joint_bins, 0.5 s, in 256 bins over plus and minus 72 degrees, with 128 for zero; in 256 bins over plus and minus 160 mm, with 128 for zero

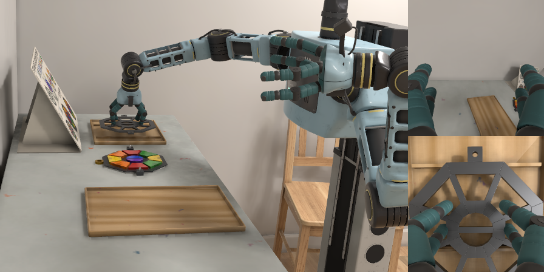R joints 82 69 -99 68 -107 75 5, 486 -592 52, 0 -34 -94, -100 1 0, 60, tips 19 -38 131, 19 38 131, -19 47 131, -19 -48 131. L joints 4 39 68 125 -79 87 -89, 371 424 427, 89 -46 -7, -41 -85 34, 112, tips 19 66 131, 19 -66 131, -19 -66 131, -19 66 131. Torso joints 673. Base. Camera 741 1346 585, -26 -92 -28, -97 25 7

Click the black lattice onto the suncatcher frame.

133 129 130 150 124 141 146 136 128 128 128 128 128 128 128 122 126 128 135 126 128 128 128 128 128 128 128 255 128 128 128 128 128 128 128 128 128 128 128 128 128 128 128 128
